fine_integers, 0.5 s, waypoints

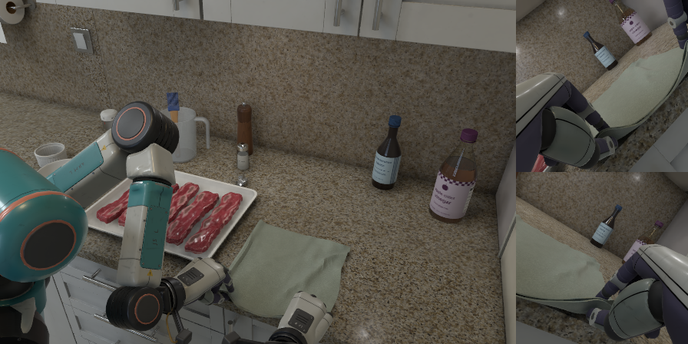R 563 -120 21, 33 44 -84, 70 48 53, 0, tips 16 41 123, 15 64 122, 6 37 88, -8 31 78, -18 32 70. L 446 -6 21, 47 23 -85, -77 -36 -53, 0, tips 16 -41 123, 16 -59 122, 6 -38 87, -9 -32 78, -18 -32 70. Camera 282 -597 698, 31 79 -53, 93 -37 0
56255,-12041,2071,12980,26074,8519,0,1570,4149,12319,1542,6441,12245,585,3734,8753,-828,3146,7824,-1805,3220,7012,44646,-626,2051,-22338,14127,-3952,0,1565,-4120,12331,1625,-5876,12155,625,-3772,8730,-859,-3162,7843,-1800,-3229,7008

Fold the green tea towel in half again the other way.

56090,-11754,2115,12973,26078,8521,21,1992,7715,10101,2106,3206,10975,588,3572,8279,-824,3030,7326,-1594,3095,6538,44499,-563,2102,-22340,14123,-3951,55,1466,-4825,12157,1520,-6323,12252,638,-3653,8669,-861,-3157,7777,-1770,-3255,7068
